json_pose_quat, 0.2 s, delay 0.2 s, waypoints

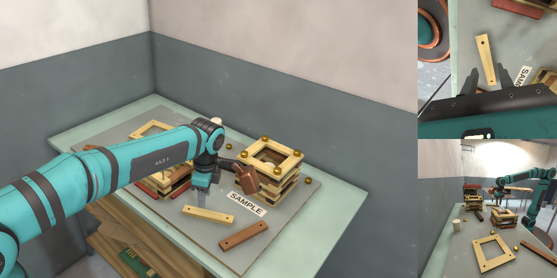R 526 69 93, 0 0 -100, 85 52 0, 41. Base. Camera 43 -439 789, 58 59 -57, 73 -69 2
{"arm": {"position": [0.526, 0.069, 0.093], "rotation": [0.000, -0.490, -0.872, -0.001], "gripper": 0.041}, "base": [0.000, 0.000, 0.000]}

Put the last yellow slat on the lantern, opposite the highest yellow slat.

{"arm": {"position": [0.527, 0.065, 0.081], "rotation": [-0.002, -0.493, -0.870, 0.001]}}
